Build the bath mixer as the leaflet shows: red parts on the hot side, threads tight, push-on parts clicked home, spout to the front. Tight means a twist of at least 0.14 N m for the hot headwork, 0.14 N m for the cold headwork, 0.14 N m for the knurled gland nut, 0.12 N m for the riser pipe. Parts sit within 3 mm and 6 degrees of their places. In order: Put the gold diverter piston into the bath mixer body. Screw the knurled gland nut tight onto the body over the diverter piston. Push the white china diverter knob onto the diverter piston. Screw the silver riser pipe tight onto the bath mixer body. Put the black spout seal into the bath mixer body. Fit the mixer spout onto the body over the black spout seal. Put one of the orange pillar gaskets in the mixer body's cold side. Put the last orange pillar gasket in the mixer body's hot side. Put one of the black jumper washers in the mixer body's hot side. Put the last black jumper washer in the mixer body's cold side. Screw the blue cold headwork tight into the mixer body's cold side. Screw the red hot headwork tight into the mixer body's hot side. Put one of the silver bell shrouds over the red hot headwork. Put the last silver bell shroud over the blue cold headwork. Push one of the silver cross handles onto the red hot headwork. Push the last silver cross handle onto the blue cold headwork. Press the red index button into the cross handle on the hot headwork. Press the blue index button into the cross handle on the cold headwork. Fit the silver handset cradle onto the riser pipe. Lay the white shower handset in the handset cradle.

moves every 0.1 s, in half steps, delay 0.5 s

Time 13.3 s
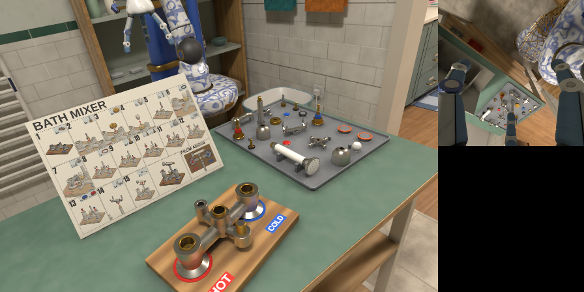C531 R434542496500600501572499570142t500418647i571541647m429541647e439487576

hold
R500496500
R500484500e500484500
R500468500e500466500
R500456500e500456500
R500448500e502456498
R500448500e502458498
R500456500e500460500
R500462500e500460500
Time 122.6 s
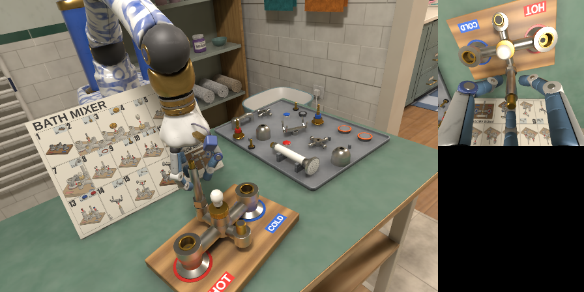C531 R474585362500600500402500481032t500476647i521512646m480512647e434494427

R498500500500400500500
R500500500500400500500e478510484
R500500500500398500500
R500500498500398500500
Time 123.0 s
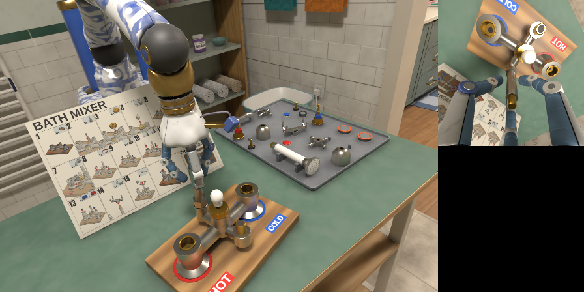C531 R474585362500600500442500419032t500476647i521512646m480512647e429494424

R500500500498398502500
R500500500498398502500
R500500500500400500500
R500500500500400500500e479514486
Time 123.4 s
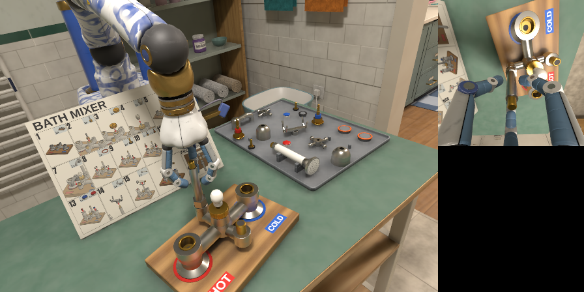C531 R474585362500600500514500401032t500476647i521512646m480512647e425496421

R498500502500400500500
R500500502500406500500t500505500i497498500m504498500
R500500500500422502500i496498500
R500500500500448502500t500506500m505498500
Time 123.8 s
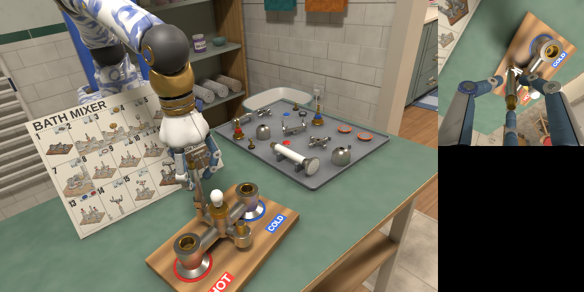C531 R474585362500600500579500439032t500476647i521512646m480512647e422497419

R500500500500474500500t500506500i496498500m505497500
Rt500505500i496498500m504497500
Rt500505500i496498500m505497500
Rt500501499i496498500m500500499
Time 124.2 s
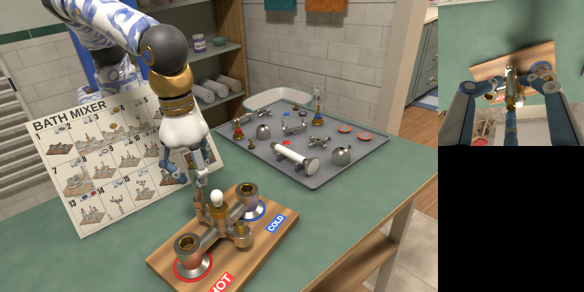C531 R474585362500600500600500506029t500478647i520511646m481511647e418500416

R500498500500510500500t500500499i496498500m500500499
R500500500500530500500t500502499i499500500m502498499
R500500500500554500500t500511495i490494494m514491493
R500500500500580500500t500519491i480489487m524486486
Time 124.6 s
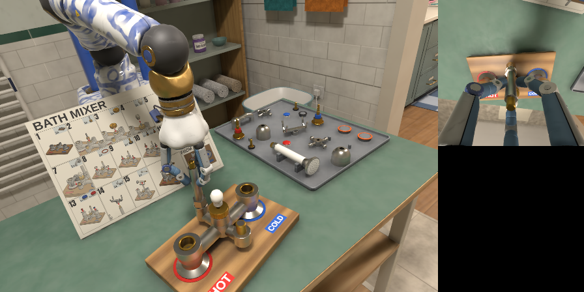C531 R474585362500600500597500524018t500484647i515509646m485509647e417501416

R500498500500596500500t500526485i471484477m531481476e510490510
R500498502500600498500t500528483i467483474m532479473
R500498502500602498500t500528481i466483471m532477471
R500498502500600500500t500527482
